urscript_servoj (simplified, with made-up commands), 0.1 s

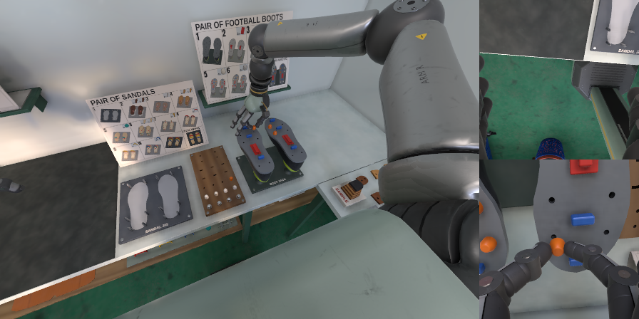R joints 111 36 -123 82 -70 21 46, 608 -276 169, 0 4 -100, 0 100 4, 10, tips 0 -16 145, 23 80 144, 0 12 147, -23 84 143. L joints -15 133 16 109 -71 37 -142, 453 424 333, 0 0 -100, 0 -100 0, 126, tips 0 76 145, 23 -74 147, 0 -74 147, -23 -74 147. Torso joints 760. Base. Head -21 53. Camera 124 -26 660, 56 -22 -80, -36 -93 0
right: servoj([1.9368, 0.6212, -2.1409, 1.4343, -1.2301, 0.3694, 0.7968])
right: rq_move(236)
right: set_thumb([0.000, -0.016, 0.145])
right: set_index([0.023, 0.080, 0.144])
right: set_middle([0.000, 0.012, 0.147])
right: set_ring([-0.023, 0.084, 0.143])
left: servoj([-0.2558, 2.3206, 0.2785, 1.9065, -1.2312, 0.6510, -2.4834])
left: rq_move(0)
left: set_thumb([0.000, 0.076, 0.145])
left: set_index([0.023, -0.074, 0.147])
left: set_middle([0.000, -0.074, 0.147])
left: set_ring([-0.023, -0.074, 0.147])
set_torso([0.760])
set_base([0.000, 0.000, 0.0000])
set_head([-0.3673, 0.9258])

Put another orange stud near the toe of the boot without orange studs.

right: servoj([1.9300, 0.6174, -2.1630, 1.4234, -1.2051, 0.3661, 0.7923])
right: rq_move(255)
right: set_thumb([0.000, -0.007, 0.142])
right: set_middle([0.000, -0.002, 0.141])
right: set_ring([-0.023, 0.083, 0.143])
left: servoj([-0.2557, 2.3200, 0.2781, 1.9074, -1.2312, 0.6503, -2.4831])
set_base([0.000, 0.000, 0.0002])
